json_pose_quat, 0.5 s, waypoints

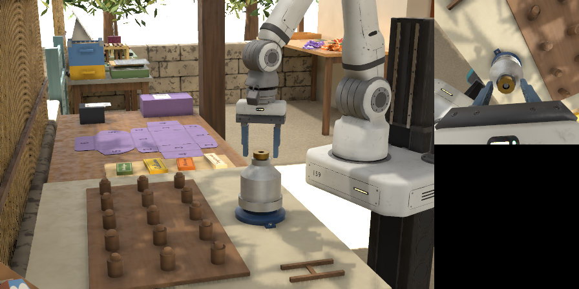R 391 -4 152, 0 0 -100, 72 -69 0, 60. Camera 1128 961 511, -52 -81 -27, -84 54 -1
{"arm": {"position": [0.391, -0.004, 0.152], "rotation": [0.001, -0.921, -0.391, 0.000], "gripper": 0.060}}

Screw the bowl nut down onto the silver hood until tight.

{"arm": {"position": [0.391, -0.003, 0.221], "rotation": [0.001, -0.920, -0.391, 0.000], "gripper": 0.110}}
